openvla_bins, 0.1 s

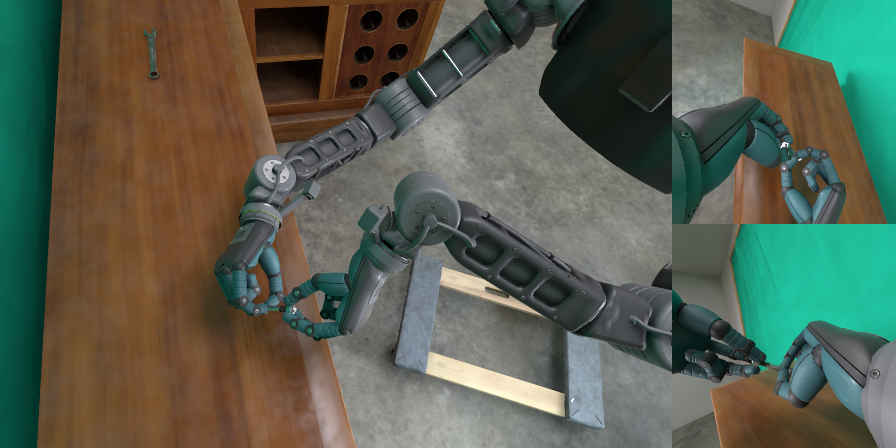R -100 129 581, 28 96 -4, -54 12 -83, 0, tips 18 35 106, 20 50 107, 6 45 63, -10 43 56. L -57 112 562, -88 14 45, -16 -99 -1, 4, tips 16 -38 123, 24 -57 124, 6 -58 125, -10 -43 55. Base. Camera 1629, 13 -50 -85

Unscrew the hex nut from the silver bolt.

128 128 128 128 128 128 0 128 128 128 128 128 128 128 128 128 128 128 128 129 128 128 165 122 109 0 128 128 128 128 128 128 128 128 128 128 128 128 128 128 128
